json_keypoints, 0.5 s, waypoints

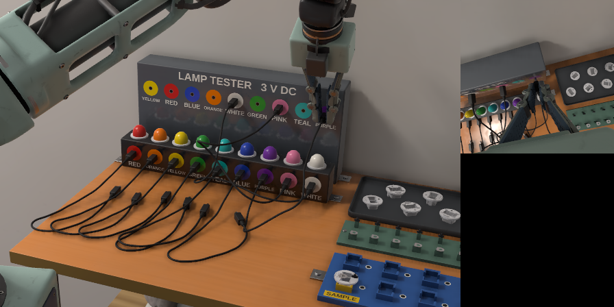R 700 -393 158, 42 -10 -90, -24 -97 0, 11. Camera -472 -319 610, 90 7 -42, 9 -100 2
{"arm": {"points": [649.9, -381.1, 266.7, 703.5, -378.0, 158.3, 696.1, -407.9, 158.1]}}

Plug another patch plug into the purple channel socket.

{"arm": {"points": [668.7, -385.3, 266.0, 721.0, -388.3, 157.6, 716.2, -407.7, 157.6]}}
